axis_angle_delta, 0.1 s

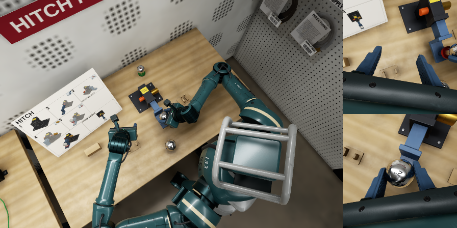R 408 -23 140, 55 18 -81, 33 -94 1, 50. L 490 141 209, 40 -40 -82, -71 -70 0, 68. Base. Camera 174 214 1179, 20 -25 -95, -76 -65 1

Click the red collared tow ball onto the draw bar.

right position: 0.1 0.3 -0.4; rotation: -0.31 -0.95 -0.03 0.6; gripper: 3.9
left position: 0.0 0.0 0.0
base: 0.0 0.0 0.0
